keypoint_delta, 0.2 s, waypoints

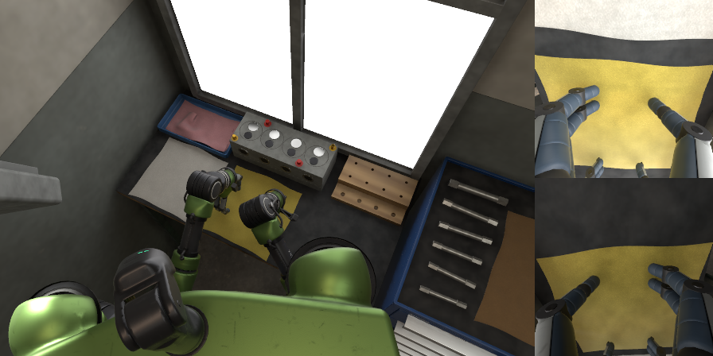R -65 1221 450, 0 100 0, -47 0 -88, 67, tips 0 -42 146, 12 41 147, -12 41 147. L -207 1220 526, 0 100 0, 50 0 86, 67, tips 0 43 146, 12 -41 146, -12 -41 146. Base. Camera 1247, -6 90 44, 100 7 0

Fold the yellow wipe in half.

R500506500502500504498500496t500500500i500501500m500500500 L500506500503500504498500496t500500500i500500500m500500500 B500500500
